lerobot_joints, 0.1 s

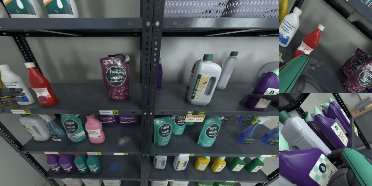R joints 12 32 34 107 8 -56 95, 508 -611 73, 97 -1 -25, -1 -100 -1, 86, tips 16 -5 125, 21 96 126, 4 96 126, -12 96 121, -27 92 108. L joints -14 35 69 133 92 -76 63, 329 394 154, 55 -79 -26, -82 -57 0, 96, tips 15 17 120, 21 -109 123, 4 -112 123, -13 -112 119, -28 -109 99. Torso joints 431. Base. Camera 93 2 300, 89 1 -46, 1 -100 0
{"right_j1.pos": 11.7, "right_j2.pos": 32.0, "right_j3.pos": 33.5, "right_j4.pos": 106.8, "right_j5.pos": 8.4, "right_j6.pos": -55.6, "right_j7.pos": 94.6, "right_grip.pos": 90, "right_thumb_x.pos": 16.5, "right_thumb_y.pos": -5.4, "right_thumb_z.pos": 125.0, "right_index_x.pos": 20.8, "right_index_y.pos": 95.7, "right_index_z.pos": 125.9, "right_middle_x.pos": 4.0, "right_middle_y.pos": 96.4, "right_middle_z.pos": 125.5, "right_ring_x.pos": -12.1, "right_ring_y.pos": 95.9, "right_ring_z.pos": 121.3, "right_little_x.pos": -27.3, "right_little_y.pos": 92.5, "right_little_z.pos": 108.0, "left_j1.pos": -14.1, "left_j2.pos": 35.1, "left_j3.pos": 68.6, "left_j4.pos": 133.3, "left_j5.pos": 92.2, "left_j6.pos": -76.3, "left_j7.pos": 63.0, "left_grip.pos": 100, "left_thumb_x.pos": 14.9, "left_thumb_y.pos": 17.4, "left_thumb_z.pos": 119.8, "left_index_x.pos": 20.6, "left_index_y.pos": -109.5, "left_index_z.pos": 122.7, "left_middle_x.pos": 3.9, "left_middle_y.pos": -111.6, "left_middle_z.pos": 122.5, "left_ring_x.pos": -12.6, "left_ring_y.pos": -111.7, "left_ring_z.pos": 118.8, "left_little_x.pos": -27.8, "left_little_y.pos": -109.4, "left_little_z.pos": 98.8, "t1.pos": 431.0, "forward.pos": 0.0, "left.pos": 0.0, "turn_left.pos": 0.0}

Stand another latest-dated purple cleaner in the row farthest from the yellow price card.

{"right_j1.pos": 7.3, "right_j2.pos": 31.0, "right_j3.pos": 37.9, "right_j4.pos": 111.5, "right_j5.pos": 11.6, "right_j6.pos": -56.9, "right_j7.pos": 92.8, "right_grip.pos": 100, "right_thumb_x.pos": 15.9, "right_thumb_y.pos": -18.3, "right_thumb_z.pos": 119.4, "right_index_x.pos": 20.9, "right_index_y.pos": 110.1, "right_index_z.pos": 121.9, "right_middle_x.pos": 4.0, "right_middle_y.pos": 110.3, "right_middle_z.pos": 123.5, "right_ring_x.pos": -12.1, "right_ring_y.pos": 110.8, "right_ring_z.pos": 119.3, "right_little_x.pos": -28.3, "right_little_y.pos": 107.1, "right_little_z.pos": 100.0, "left_j1.pos": -14.1, "left_j2.pos": 35.1, "left_j3.pos": 68.7, "left_j4.pos": 133.4, "left_j5.pos": 92.3, "left_j6.pos": -76.4, "left_j7.pos": 62.9, "left_grip.pos": 100, "left_thumb_x.pos": 15.1, "left_thumb_y.pos": 18.3, "left_thumb_z.pos": 119.5, "left_index_x.pos": 21.0, "left_index_y.pos": -110.6, "left_index_z.pos": 120.8, "left_middle_x.pos": 3.9, "left_middle_y.pos": -111.6, "left_middle_z.pos": 122.5, "left_ring_x.pos": -12.5, "left_ring_y.pos": -111.0, "left_ring_z.pos": 118.9, "left_little_x.pos": -27.8, "left_little_y.pos": -109.5, "left_little_z.pos": 99.1, "t1.pos": 431.0, "forward.pos": 0.1, "left.pos": 0.0, "turn_left.pos": 0.0}
